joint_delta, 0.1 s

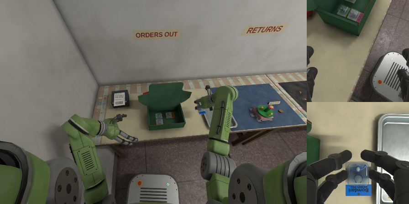R joints 17 -20 69 62 46 -109 99, 556 -293 919, 40 7 -92, 19 -98 0, 12, tips 18 -16 144, 18 12 143, -18 24 146, -18 -23 146. L joints 21 -37 40 125 159 148 149, 356 144 972, 33 -51 -80, -86 -50 -4, 126, tips 18 74 147, 18 -74 147, -18 -74 147, -18 74 147. Torso joints 728. Base. Camera 105 2 1565, 59 2 -81, 3 -100 0

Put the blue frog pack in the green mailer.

R427431540542475491579499t500500500i500499500m500487496r500513496 L500500500500501500500500 B500500500
